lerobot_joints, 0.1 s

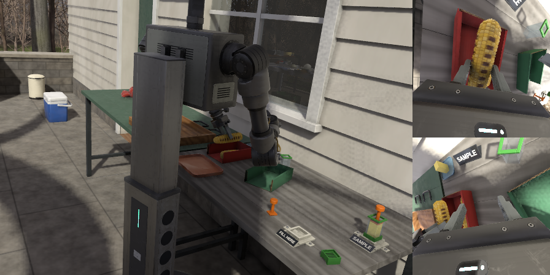R joints 17 7 -30 99 -33 -69 86, 546 -45 129, 53 28 -80, -18 -88 -44, 72. L joints 54 40 -79 90 -44 -15 111, 546 173 105, 26 -46 -85, -26 -88 40, 46. Torso joints 922. Base. Camera -972 -1021 724, 71 63 -31, 68 -72 9
{"right_j1.pos": 16.7, "right_j2.pos": 6.7, "right_j3.pos": -29.6, "right_j4.pos": 98.8, "right_j5.pos": -33.5, "right_j6.pos": -69.0, "right_j7.pos": 85.7, "right_grip.pos": 66, "left_j1.pos": 53.5, "left_j2.pos": 39.5, "left_j3.pos": -79.5, "left_j4.pos": 90.5, "left_j5.pos": -43.7, "left_j6.pos": -15.2, "left_j7.pos": 111.2, "left_grip.pos": 42, "t1.pos": 921.7, "forward.pos": 0.0, "left.pos": 0.0, "turn_left.pos": 0.0}

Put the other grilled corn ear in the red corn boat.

{"right_j1.pos": 16.6, "right_j2.pos": 6.7, "right_j3.pos": -29.6, "right_j4.pos": 98.9, "right_j5.pos": -33.6, "right_j6.pos": -69.1, "right_j7.pos": 85.8, "right_grip.pos": 66, "left_j1.pos": 53.5, "left_j2.pos": 38.5, "left_j3.pos": -78.8, "left_j4.pos": 88.8, "left_j5.pos": -43.4, "left_j6.pos": -16.6, "left_j7.pos": 114.4, "left_grip.pos": 39, "t1.pos": 921.3, "forward.pos": 0.0, "left.pos": 0.0, "turn_left.pos": 0.0}
